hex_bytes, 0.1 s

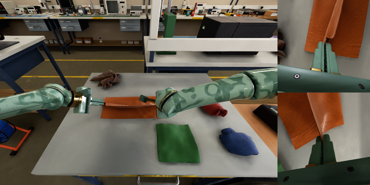R 99 411 345, 0 79 61, 0 -61 79, 2. L -194 409 360, 53 70 48, -1 57 -82, 2. Base. Head 0 43. Camera 1268, 0 68 73, 100 0 0

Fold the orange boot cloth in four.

7FF7938227C3814812FF27FD86C81D8297F980EFFF800800800800800
